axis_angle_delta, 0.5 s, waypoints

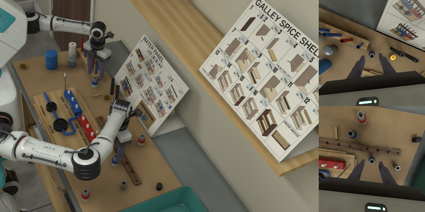R 477 -264 94, 0 0 -100, 0 -100 0, 55. L 588 217 93, 0 0 -100, 50 -86 0, 55. Base. Camera -77 -1211 1452, 44 57 -69, 87 -48 15

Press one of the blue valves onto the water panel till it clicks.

right position: 0.0 0.0 0.0; rotation: 0.69 -0.70 -0.18 0.3
left position: -0.2 -0.1 -2.5
base: 0.0 0.0 0.0
